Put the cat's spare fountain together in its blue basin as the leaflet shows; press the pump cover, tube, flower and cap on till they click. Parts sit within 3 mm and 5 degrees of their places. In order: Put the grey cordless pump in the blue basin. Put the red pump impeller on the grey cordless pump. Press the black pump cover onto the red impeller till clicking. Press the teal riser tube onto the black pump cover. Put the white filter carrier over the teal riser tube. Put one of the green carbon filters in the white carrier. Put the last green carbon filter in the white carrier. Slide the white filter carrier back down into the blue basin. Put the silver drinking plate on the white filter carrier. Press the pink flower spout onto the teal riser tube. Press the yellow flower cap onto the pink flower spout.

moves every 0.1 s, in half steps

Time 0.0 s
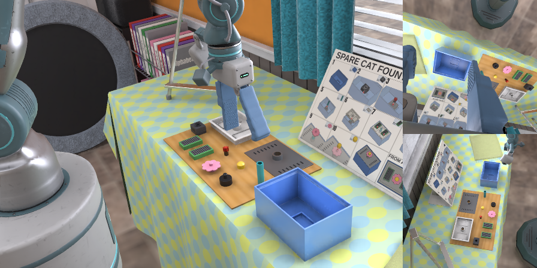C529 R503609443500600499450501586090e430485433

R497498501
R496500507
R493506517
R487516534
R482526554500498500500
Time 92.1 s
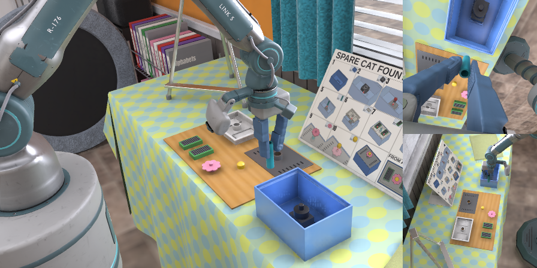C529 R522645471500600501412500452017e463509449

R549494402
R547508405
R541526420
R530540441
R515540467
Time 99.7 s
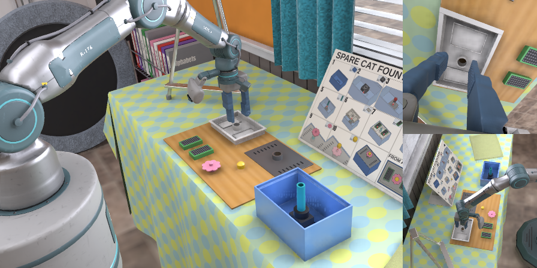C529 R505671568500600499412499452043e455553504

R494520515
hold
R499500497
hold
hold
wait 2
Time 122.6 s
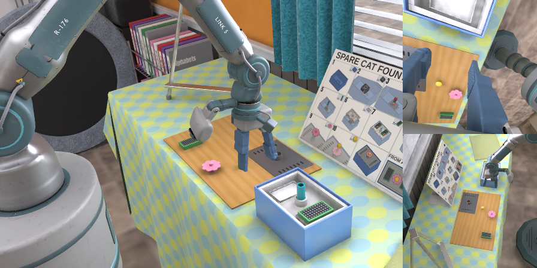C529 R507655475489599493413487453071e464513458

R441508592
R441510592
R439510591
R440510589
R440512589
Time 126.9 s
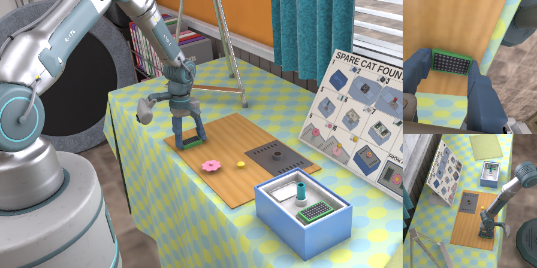C529 R461678549487599493413486453069e440536507

R518460471
R532462449
R545462428
R553466416
R556470411
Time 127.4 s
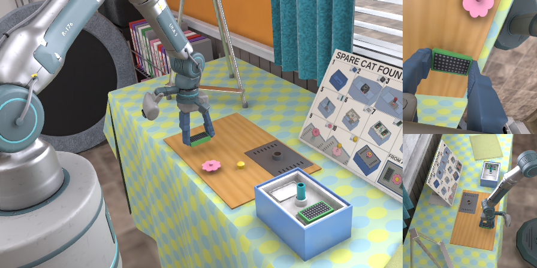C529 R468670538487599494413486453069e446526497

R557472412
R558474410
R558476410
R556478409
R556478409
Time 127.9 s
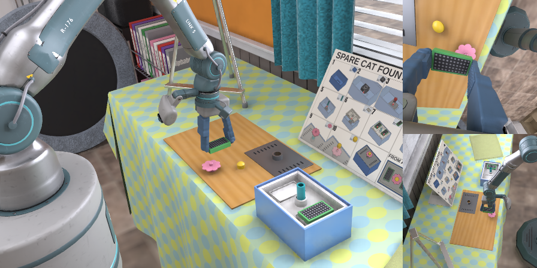C529 R485663512487599494413485453069e455519482

R558476410
R558476410
R558478410
R558480410
R558480410499502497500
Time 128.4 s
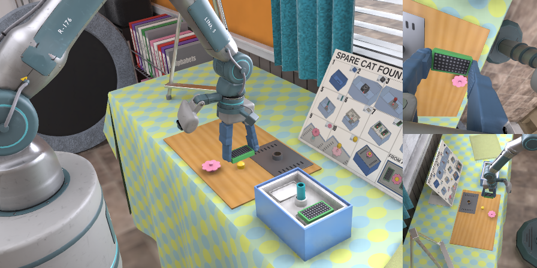C529 R500658488487599494413485453069e462515466

R557478412
R557480411
R557484409
R558490410
R556496413
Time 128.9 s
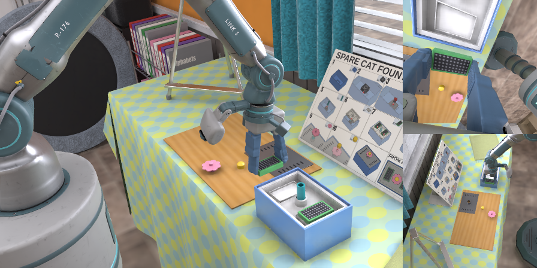C529 R516654465487599494412486454069e468514451

R547512429
R535526445
R518530469
R507522488
R498510499
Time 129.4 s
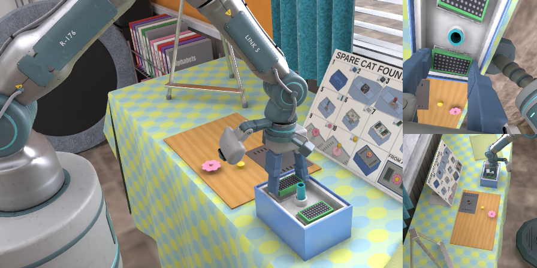C529 R524660452487599494412486454069e475520445

hold
R497498501
hold
hold
R497500503
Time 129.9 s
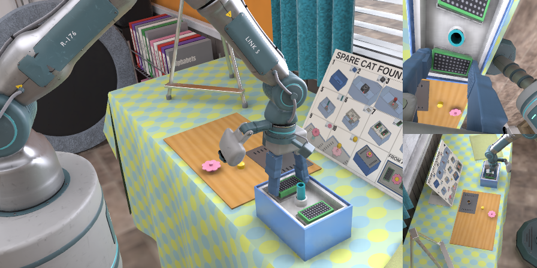C529 R524660452487599494412486454069e475521445

R498502504
R498504504
R497506501
R497504501500498500500
R498502499
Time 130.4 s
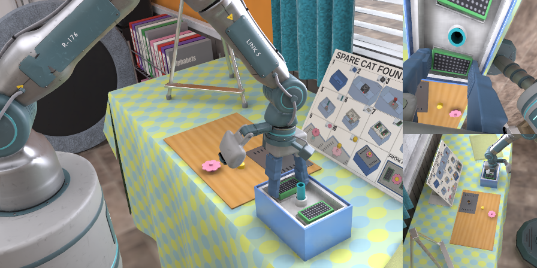C529 R524662453487599493413486453069e476522445

R498500499500500500500
R497502501
R497502501
R497504501
R497498501
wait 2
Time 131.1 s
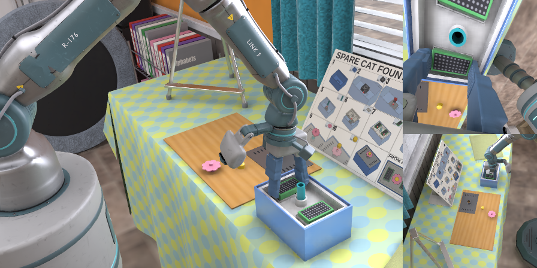C529 R524662453487599493413485453069e476522445

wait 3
R497496501
R497494501
R497492501
R497494501
hold
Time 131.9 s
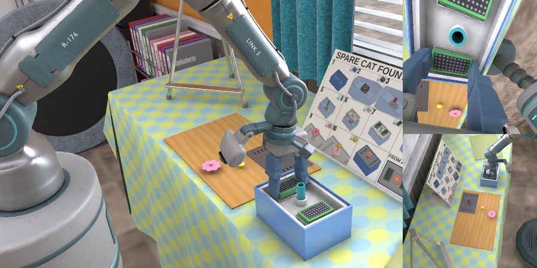C529 R524661453487599493413485453069e475522445

R497500501
R497502501
R497502501
R497502501
hold
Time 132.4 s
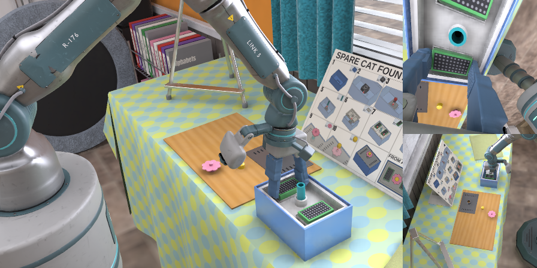C529 R524663453487599493413485453069e476522445

R497500501
hold
R497500501
hold
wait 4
R497498503
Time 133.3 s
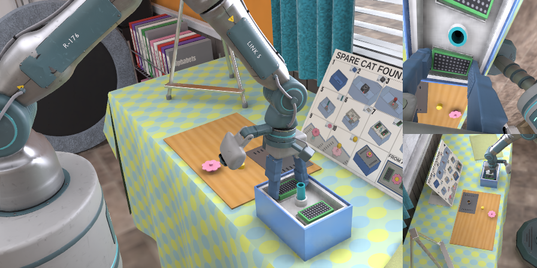C529 R524663453487599493413485453069e476523445

hold
R495498502
hold
hold
hold
R497498501500500500510
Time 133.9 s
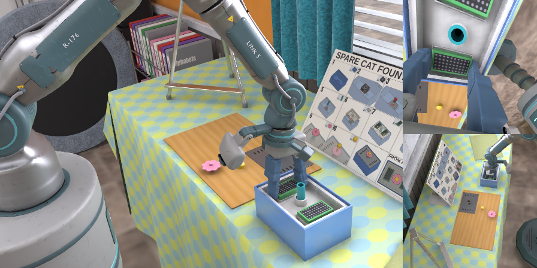C529 R524663453487599493413486453069e476523446

hold
hold
R499496502498500499497
R499492502
R498476504
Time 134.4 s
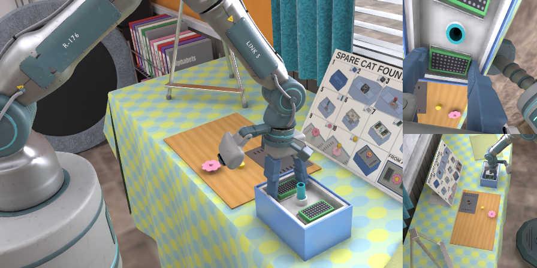C529 R523663453487599493413485454074e476523446

R499458508501500498500
R503454534
R506464566503500497506
R507478595504500495500
R508494611505498493475
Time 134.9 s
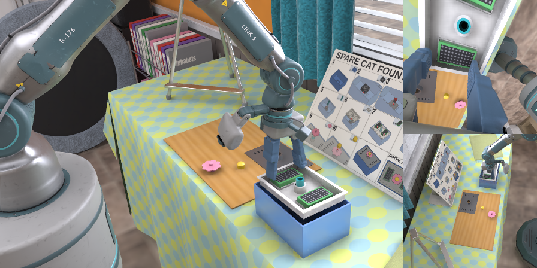C529 R525655464488599494412487454070e472519451

R509504622503498493500
R512512624506500492500
R511522622506500492500
R509532617505500494500
R509540615505498494500
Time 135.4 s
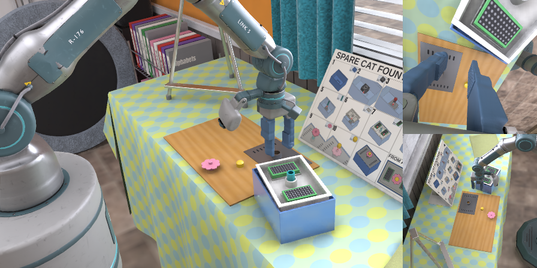C529 R528659495495600496412493453044e471527467

R508540606506498492500
R506546590505500494500
R506550575505500494500
R505546547
R502534522
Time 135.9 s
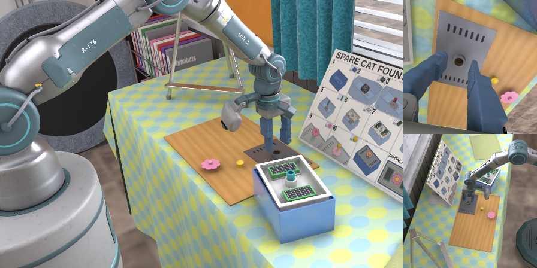C529 R530671517499600499412499452044e472541479

R500518504
hold
R498498499
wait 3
R499498497
hold
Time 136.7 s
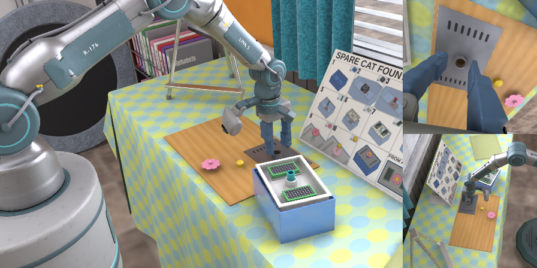C529 R530674518500600500412500452044e473543480

R499498497
hold
hold
R498484490
R500470479
R500452462500504500500
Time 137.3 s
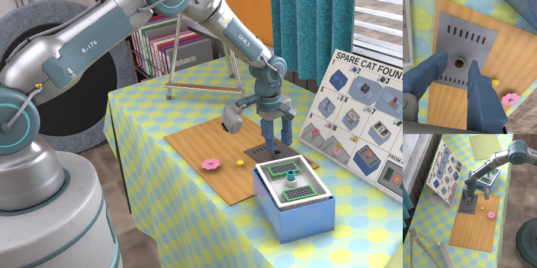C529 R530670515500600500412500453044e472540479

R497442442500510500500
R499436425500514500500
R499438412500514500500
R502442406499514502500
R500448404499516502500
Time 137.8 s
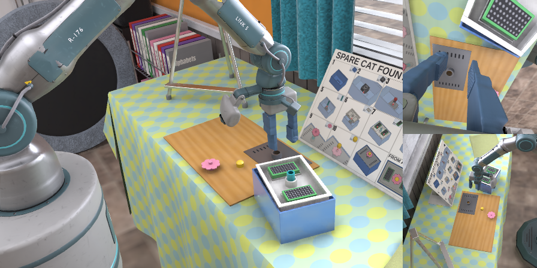C529 R531655494500600501407500464044e470524466

R499454400497516501500
R499462397498516499500
R500470394498514499500
R499478395499514502500
R499490406499512502500
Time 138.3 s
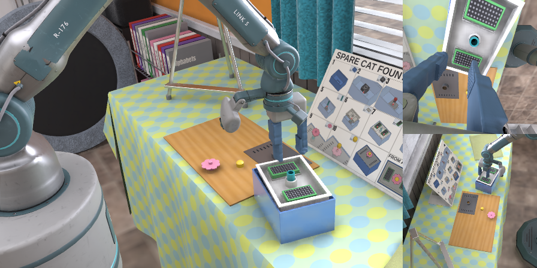C529 R531648469500600501403500476044e468514450

R499504421498510500500
R497516448498506500500
R498518473
R498512489
hold
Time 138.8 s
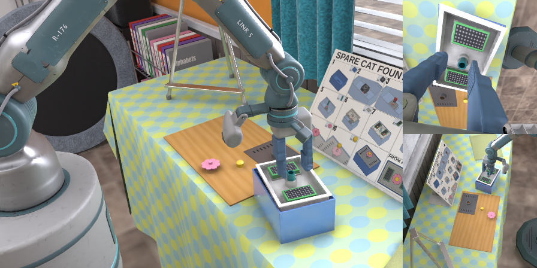C529 R531651457500600500402500480044e470514444

hold
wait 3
R497496504
hold
hold
hold
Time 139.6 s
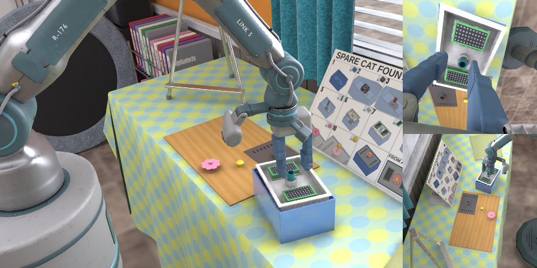C529 R531651457500600500402500480044e470514444

R496502501
R493506503
R493512503
R496516501
R498522500498500500500
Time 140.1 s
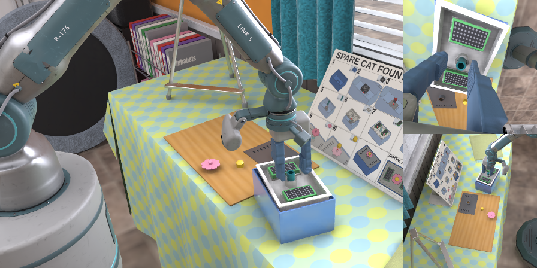C529 R530654458500600500402500480044e471516445

R498522500
R498520500
R498514500
R498510500
R500506502
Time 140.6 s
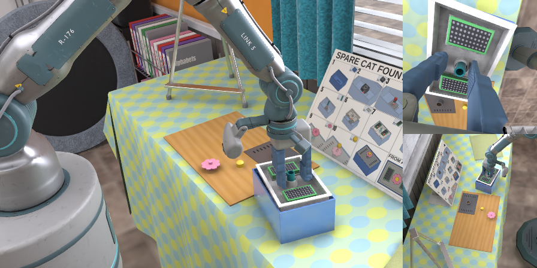C529 R530659458500600499402500480044e473519445

R500502502
R500500502
hold
R498496500500500500460
R498496500500500500460
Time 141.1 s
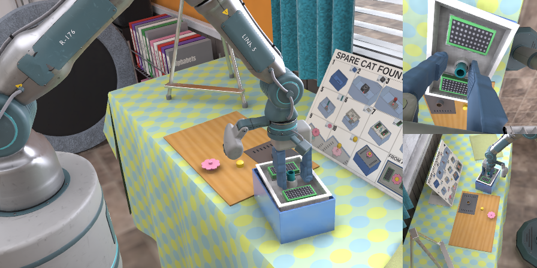C529 R531660458500600499402499480039e474520446

R500496500500500500460
R498498502500500500470
hold
hold
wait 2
R498496500500500498500
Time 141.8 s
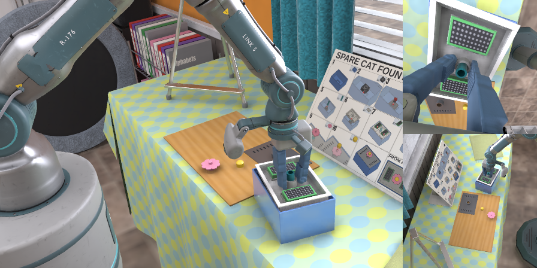C529 R531660458499600499402499480028e474520446

R498494502502498498500
R498494502502496498500
R498494502500494498500
hold
R498498502500496500500
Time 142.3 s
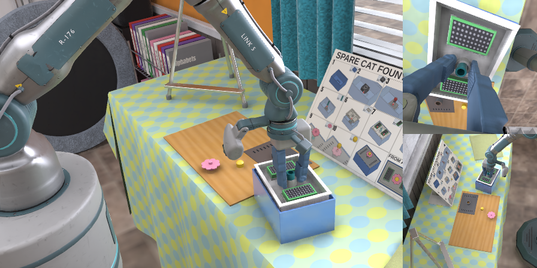C529 R531659458500600500403500477028e473519445

hold
R498500500
R498502501
R498504501
R500506502
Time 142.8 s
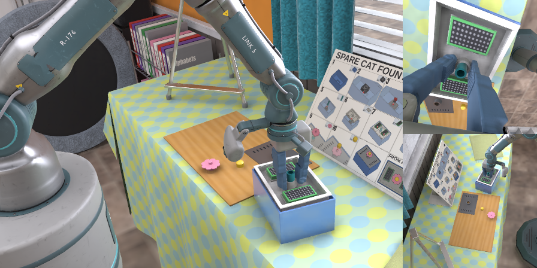C529 R531661458500600500403500476028e474520446

R498506500
R498506500
R496506499
R498506501
R498506501
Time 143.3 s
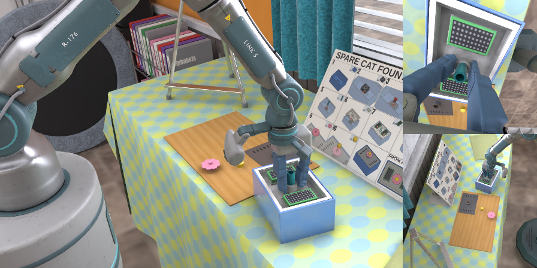C529 R531663458500600500403500476028e475522446

R498502501
R498500500
hold
R498498500
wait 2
R499498498500498500500
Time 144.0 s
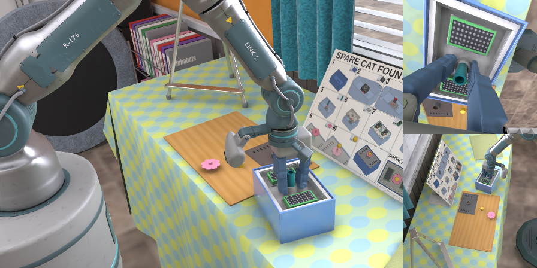C529 R531664458500600500403500476028e476523446

R499498494500496500500
R502496484500492498500
R504496474500486498500
R508496465501484498500
R510496461500484500500
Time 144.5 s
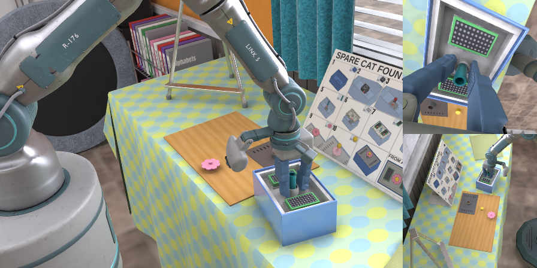C529 R532665455500600501405500468028e476523443

R509496461498484499500
R509496463499484497500
R509496467499484497500
R507496468499488497500
R505496476499492497500
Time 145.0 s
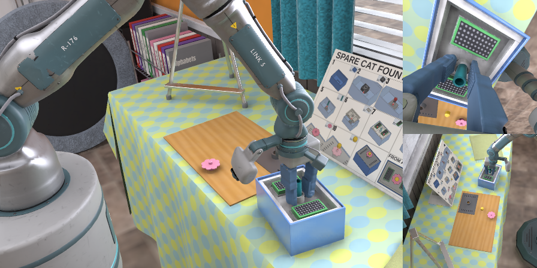C529 R534665447499600500411500455028e478523439

R505496482498494499500
hold
R501496494
R500498496501502498500
hold
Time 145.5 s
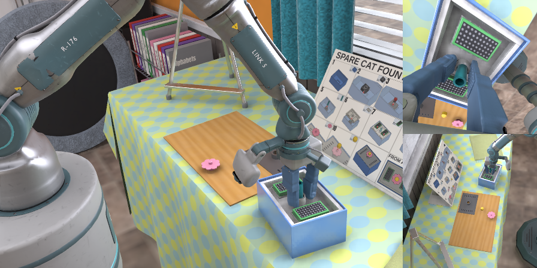C529 R534664445499600500412500452027e478523438

hold
R498498499
R497498501498502499511
R496498503
hold
hold
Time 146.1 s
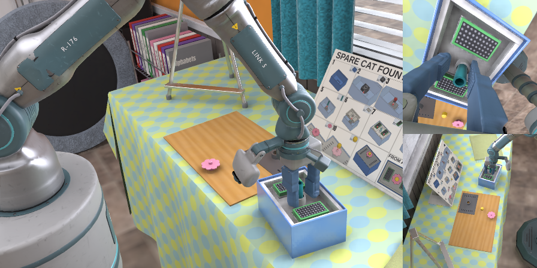C529 R534665445500600500412499453038e478523438

hold
R497494501
R496488500
R494472499
R495456502
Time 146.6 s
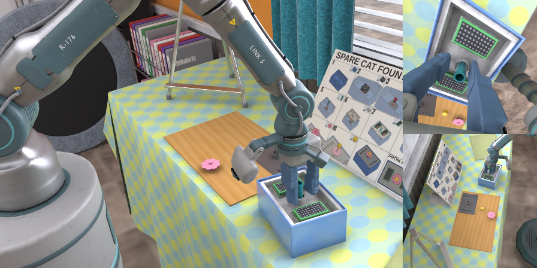C529 R534662445500600500412500453038e476522438

R496436512
R498428526
R496442550
R494470571
R492498591502500501500
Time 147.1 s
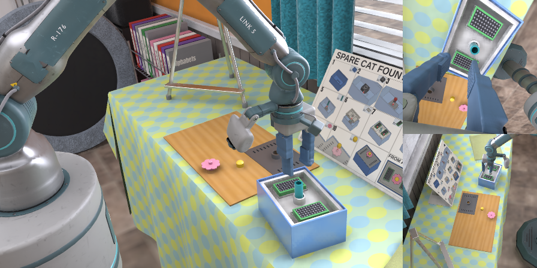C529 R533649457500600499412500453038e470514443

R493516603502500501506
R494526605
R492530604
R491532604
R491534604
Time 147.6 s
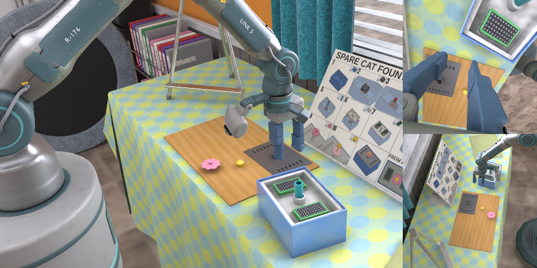C529 R532656482500600499412499453044e471522458

R492534602
R493534600
R493536600
R494538598
R494540585
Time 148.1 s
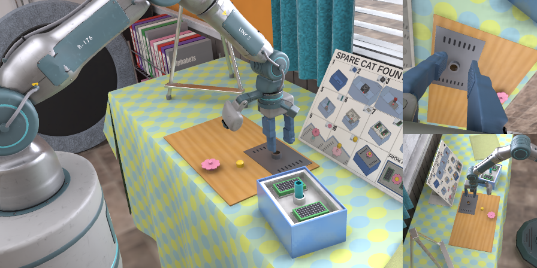C529 R531667511500600499412499453044e472534474

R496538568
R496532543
R498524521
R499512506
hold
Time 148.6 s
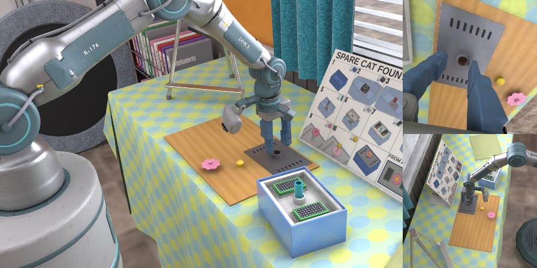C529 R530674519500600500412500453044e472544481

hold
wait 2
R499498497
R500498496
hold
hold
